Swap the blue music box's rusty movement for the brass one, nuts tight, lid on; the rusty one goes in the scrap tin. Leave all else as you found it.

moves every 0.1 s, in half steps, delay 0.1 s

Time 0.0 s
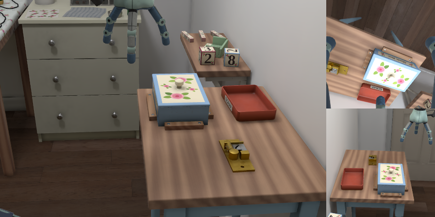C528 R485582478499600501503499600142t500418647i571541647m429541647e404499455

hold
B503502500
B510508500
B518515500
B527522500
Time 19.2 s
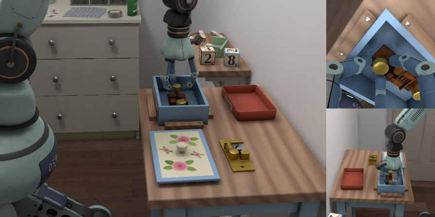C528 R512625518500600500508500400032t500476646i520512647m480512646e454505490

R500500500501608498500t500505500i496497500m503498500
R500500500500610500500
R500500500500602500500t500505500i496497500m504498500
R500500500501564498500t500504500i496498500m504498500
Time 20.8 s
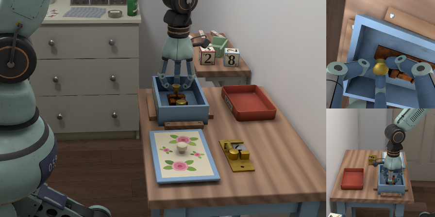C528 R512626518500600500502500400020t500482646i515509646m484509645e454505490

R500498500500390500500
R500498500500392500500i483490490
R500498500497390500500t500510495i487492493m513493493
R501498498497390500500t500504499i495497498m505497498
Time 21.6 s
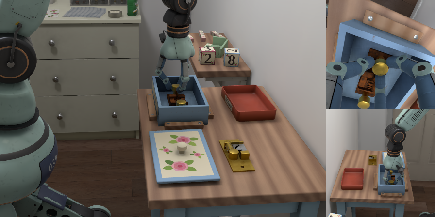C528 R512625518500600500600500497025t500480646i517510646m482510646e454505490

R500500500500588500500t500498500i502501500m499501500
R500500500500606500500t500499500i502501500m499501500
R500500500500610500500t500499500i502501500
R500500500501608498500t500499500
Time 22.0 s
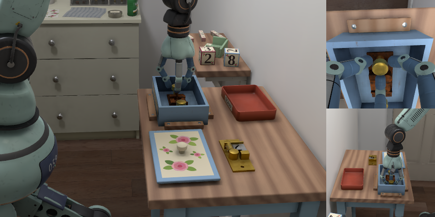C528 R512625518500600500578500438030t500477646i519511646m480511646e454505490

R498500499501610498500t500499500
R498500499503610500500
R500500500502610501500i501500500
R502500501500608500500
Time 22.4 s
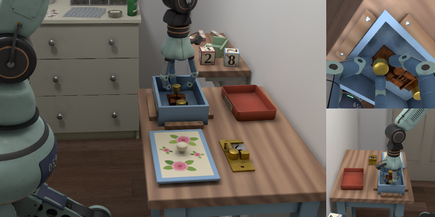C528 R512625518500600500508500400032t500476646i520512646m480512646e454505489

R500500500500610500500t500504500i496498500m503498500
R500502500500608500500i496498500
R500500500500600500500t500505500
R500500500500564500500t500504500i496498500m503498500
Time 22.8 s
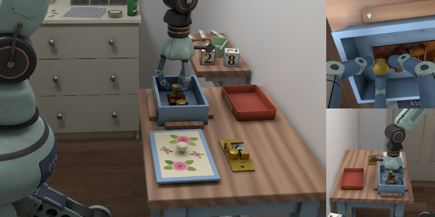C528 R512626518500600500433500426026t500479646i518510646m482510646e454505490

Rt500504500m503498500
Rt500501500i499500500m500501500
Rt500505497i492496496m507496496
R500500500500492500500t500511495i485492492m514492493
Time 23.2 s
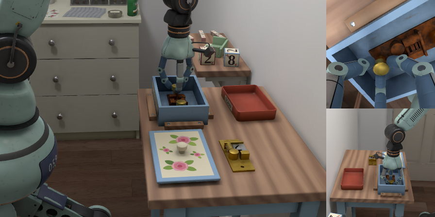C528 R512625518500600500420500440023t500482647i517510647m482510647e454505490

R500500500500454500500t500512494i483491491m515491492
R500500500500414500500t500509496i487493493m512493494
R500500500500396500500t500509496i487493493m513493494
R500500500500392500500t500511495i486491492m515492492
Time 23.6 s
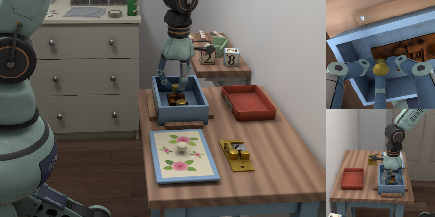C528 R512626518500600500453500412020t500483646i515509646m483509646e454505490

R500500500500392500500t500513494i484490491m517491491
R500500500500390500500i483490490m518491490
R500500500498390499500
R500500500498392499500i484490490
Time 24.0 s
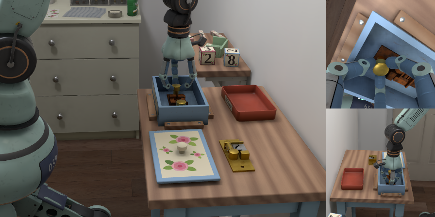C528 R512626518500600500533500406020t500483646i515509646m483509646e454505490

R500498500500390500500
R501500498499392502500t500510495i488492493m514494493
R501500498499392502500t500503498i496497498m505498498
R500498500500396500500t500499500i501501500m499501500
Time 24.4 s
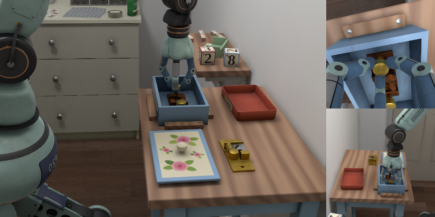C528 R512626518500600500586500450020t500483646i515509646m483509645e454505490

R500500500500436500500t500497500i503502500m497502500
R500500500500484500500t500496500i503502500m497502500
R502500501500542500500t500497500
R500500500500588500500t500498500i502501500m499501500
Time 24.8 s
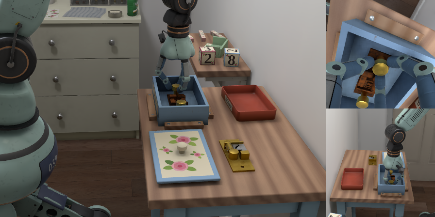C528 R512625518500600500600500496026t500480646i518510646m481510646e454505490

R500500500500606500500t500498500i502501500
R500500500500608500500
R500500500501608498500m499501501
R500500500501612498500t500499501
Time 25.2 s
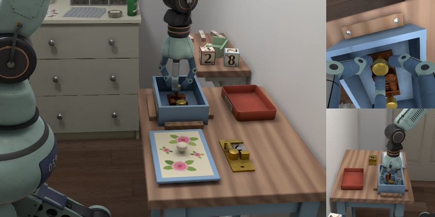C528 R512625518500600500565500424031t500477646i520512646m480511646e454505490

R500500500500610500500i501501501
R500500500500608500500m500501500
R500502500501610498500t500499500
R500502500501610498500t500505500i495497500m505498500
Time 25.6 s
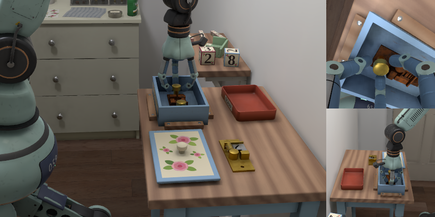C528 R512625518500600500487500401033t500476647i521512647m479512647e454505490

R500500500500608500500m504498500
R500500500500602500500t500505500
R500500500500562500500m502499500
R500500500500524500500t500504498i493497497m506496497
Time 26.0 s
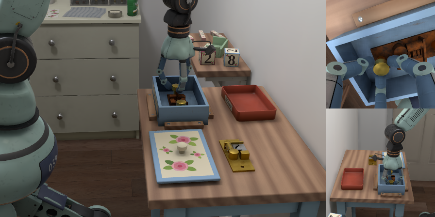C528 R512626518500600500423500436024t500481647i518510647m482511647e454505490

Rt500509496i486493493m512493494
Rt500510495i485493492m513492493
R500498500500492500500i486493493
R500498500500454500500
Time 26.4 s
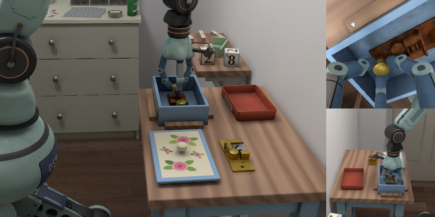C528 R512626518500600500420500439021t500483646i516509646m484510646e454505490

R500498500500414500500i487493493
R500498500500394500500t500509496i487492493m513493493
R500498500500390500500t500511495i485491491m515493492
R500498500500388500500t500512494i483490490m517492491
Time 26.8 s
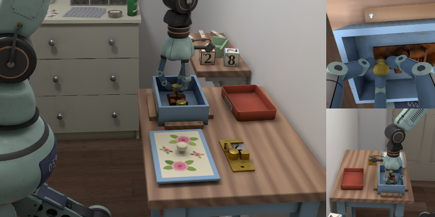C528 R512626518500600500461500408020t500483646i516509646m484509646e454505490

R500498500500390500500t500513494i482489490m518491490
R500498500500390500500
R500498500500390500500i483489490
R500498500499388502500
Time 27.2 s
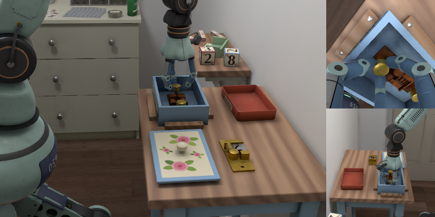C528 R512626518500600500550500414020t500483646i516509646m484509646e454505490

R500498500497388500500t500510496i487492493m514494493
R500498500500390500500t500503499i495497498m505498498
R500498500500398500500t500499500i501501500m499501500
R500498500500438500500t500497500i503502500m497502500
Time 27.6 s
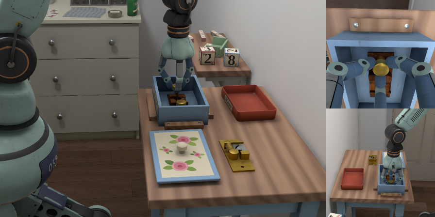C528 R512626518500600500595500470021t500482646i516509646m483509646e454505490

R502500501500482500500t500496500i503502500m497502500
R500500500500542500500
R500500500500588500500i502501500
R500500500500606500500t500498500i502501500m499501500
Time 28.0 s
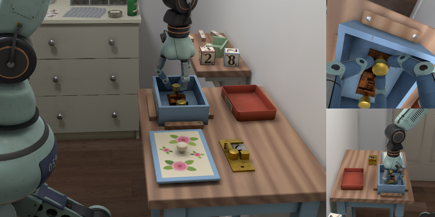C528 R512625518500600500597500474029t500478646i519511647m480511646e454505490

R500500500500608500500
R500500500500610500500t500498500
R500502500501608498500
R498502499501610498500
